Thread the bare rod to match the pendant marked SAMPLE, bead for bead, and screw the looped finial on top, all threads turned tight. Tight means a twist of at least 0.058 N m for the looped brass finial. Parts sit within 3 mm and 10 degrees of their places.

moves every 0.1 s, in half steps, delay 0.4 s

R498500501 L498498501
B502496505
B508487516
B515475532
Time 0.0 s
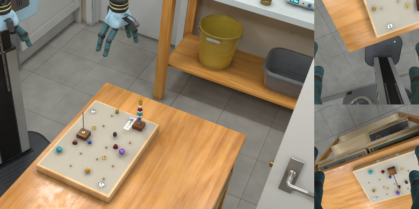C542 R400718549500600500573500569112t519434631i519566631m481566631r481434631e336676509 L485723572500600500427500431112t519566631i519434631m481434631r481566631e484680648

B523464547
B529455558
B533450565
B534449567
L498500505 B532451565
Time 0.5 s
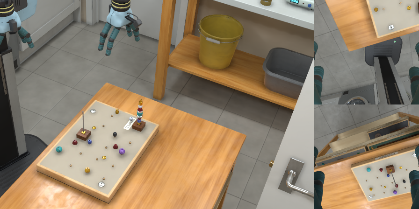C542 R404718543500600500567500574112t519434631i519566631m481566631r481434631e343677497 L487723573500600500433500426112t519566631i519434631m481434631r481566631e479680647

B528457557
B522465546
B515476532
B507488516
hold
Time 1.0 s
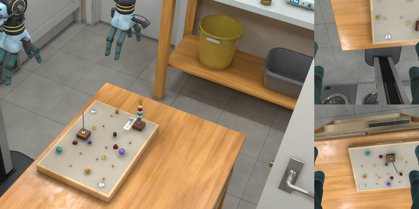C542 R417718522500600501548500588112t519434631i519566631m481566631r481434631e369677466 L491723571500600500452500412112t519566631i519434631m481434631r481566631e466680644

R497496509
hold
hold
hold
hold
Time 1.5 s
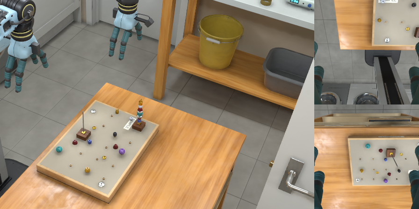C542 R421718519500600500542500591112t519434631i519566631m481566631r481434631e377676459 L492723572500600500458500409112t519566631i519434631m481434631r481566631e463680643

hold
hold
hold
hold
hold
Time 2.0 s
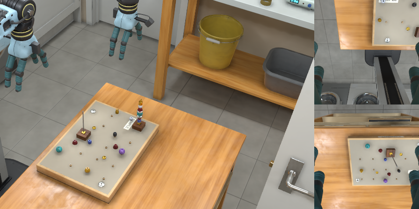C542 R421718519500600500543500591112t519434631i519566631m481566631r481434631e376677459 L492723572500600500458500409112t519566631i519434631m481434631r481566631e463680642

hold
hold
hold
hold
hold
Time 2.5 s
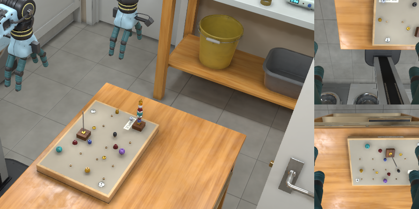C542 R421718519500600500543500591112t519434631i519566631m481566631r481434631e376676459 L492723572500600500458500409112t519566631i519434631m481434631r481566631e463680642

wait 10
R523512501502528493500t500503500i500497500m500497500r500503500 L516526505488504487500t500497500i500504500m500504500r500496500
R549524503505556484500t500512500i500488500m500488500r500512500 L537550511473510473500t500488500i500512500m500512500r500488500
R569532507508576479500 L552568519461518456500t500488500i500512500m500512500r500488500
R576534509511584476500t500511500i500489500m500489500r500511500 L555566527453524445500t500489500i500511500m500511500r500489500
R576534509515586474500t500511499i500490499m500490499r500510499e514506506 L543548528452530435500t500489500i500511500m500511500r500489500
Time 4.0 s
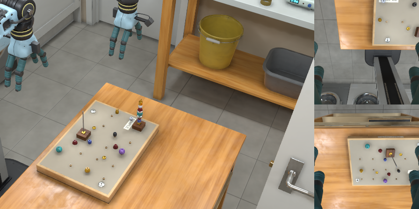C542 R421718519500600500543500590112t519434631i519566631m481566631r481434631e376676459 L492723572500600500457500409112t519566631i519434631m481434631r481566631e463680642

R573536506517586474500t500511497i500489499m500489499r500511499e514506506 L526530528456532432500t500489496i500511498m500511498r500489498
R573534504521586474500t500511491i500489494m500489494r500511494e517508507 L505520522464532438500t500489491i500511493m500511493r500489493
R573534504526584475500t500517483i500487487m500487487r500513487 L491522518473528448500t500485484i500512487m500512487r500488487
R573534504530584474500t500515484i500484483m500484483r500516483 L488538510485518467500t500485484i500516483m500516483r500484483
R571534507532582475500t500511488i500486485m500486485r500514485 L490552503493510483500t500488487i500514485m500514485r500486485
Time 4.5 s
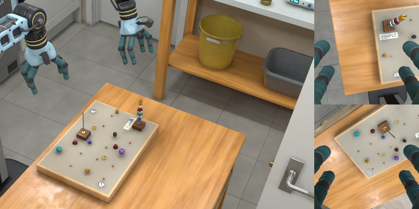C542 R438725521516599503584485552082t519452631i519550631m481550631r481450631e379678460 L503736576532589469442492419082t519548631i519450631m481450631r481550631e457690661

R569534507534582475500t500508493i500490489m500490489r500510489 L496542499t500491492i500510489m500510489r500490489
R568534508538580475500t500508496i500492493m500492493r500508493 L497524499t500492496i500508493m500508493r500491493
R564532511540578475500t500509498i500492496m500492496r500508496e518526505 Lt500497499i500508497m500508497r500492497
R561532512545576475500t500506499i500491498m500491498r500509498e518532505 Lt500495499i500503498m500503498r500497498
R559530515549574476500t500505500i500494499m500494499r500506499e518536505 Lt500497500i500505499m500505499r500496499
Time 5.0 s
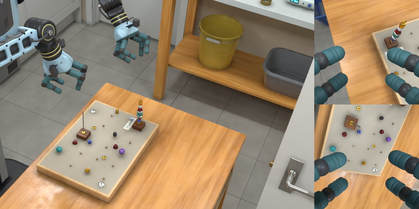C542 R454733522535593505593466487040t519473612i519529614m481529614r481471614e384681461 L503743578550571450429500429040t519527612i519471614m481471614r481529614e446697676

R557532515553572477500i500494500m500494500r500506500e518546505 Lt500496498i500505497m500505497r500495497
R554532519556570478500t500502499i500497498m500497498r500503498e519552507 Lt500499500i500503500m500503500r500497500
R550532520559566479500t500505497i500493496m500493496r500507496e517558507 Lt500497499i500505498m500505498r500495498
R542540520555558481500t500501500i500499500m500499500r500501500e513562508 Lt500500501i500500501m500500501r500500501e501502497
R533550517547546483500t500499501e509566508 Lt500501501i500499501m500499501r500501501
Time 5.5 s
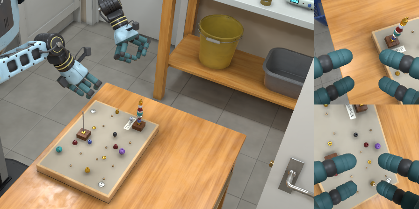C542 R470740525555583508557469424019t519484609i519518609m481518609r481482609e389689463 L503745578550571450429500430023t519519609i519480609m481480609r481520609e446698676

R519562513532530488500e507560508
R506564506
R499548503
hold
hold
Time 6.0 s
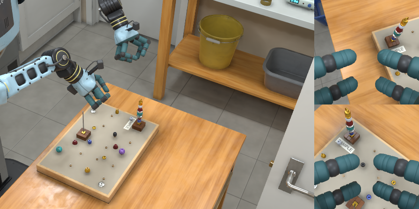C542 R480749529568572512521496402014t519485609i519515608m481515608r481485608e392699465 L503745578550571450429500430021t519519609i519482609m481482609r481518609e446698676

hold
hold
hold
hold
R495498497 L496498499
hold
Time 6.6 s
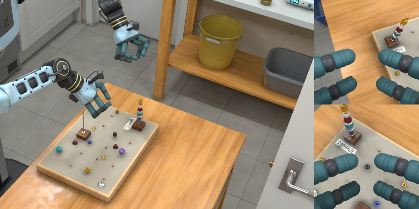C542 R480756530570571512517500401015t519484609i519515609m481515609r481485609e392706466 L503745578550571450429500430022t519519609i519481609m481481609r481519609e446698676

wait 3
R490508514499486509500
R484516528497472516500
R482524535494462521500
R483528533493460523500 L496498499
R484530528491460524500
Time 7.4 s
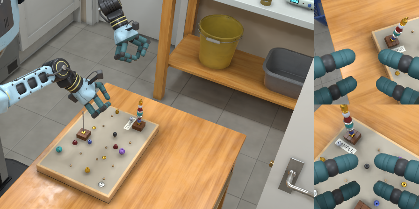C542 R480756530570571512517500402015t519484609i519515609m481515609r481485609e392706466 L503745578550571450429500430022t519519609i519481609m481481609r481519609e446698676

R484530524490460522500e523488520
R486530521490460520500e524490522 L497498499
R487530519488460521500
R486530517488460521500
R486530517485460519500
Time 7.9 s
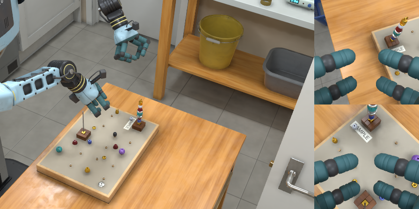C542 R477762537552582525544500410015t519484609i519516609m481515609r481485609e396703469 L503745578550571450429500430022t519519609i519481609m481481609r481519609e446698676

R486532515485460517500
R488532514482460516500
R487532511482460516500
R487532511481460514500
R488536508481462512500
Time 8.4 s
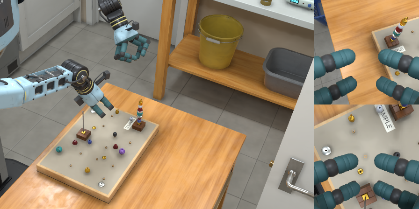C542 R474770541531591529569500427015t519484609i519516609m481515609r481485609e402703475 L503745578550571450429500430022t519519609i519481609m481481609r481519609e446697676

R488538508478462511500
R489540506478462511500
R489542506478462509500
R490546503483470505500
R492546501489478504500
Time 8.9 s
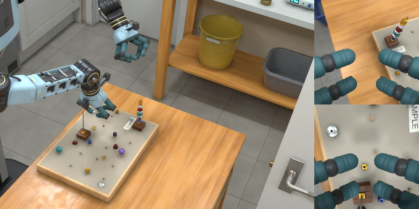C542 R471778543512597522587500451015t519484609i519516609m481515609r481485609e408706484 L503745578550571450429500430022t519519609i519481609m481481609r481519609e446697676

R496532499
hold
R496504499
R496500499499500498500
Re503492501
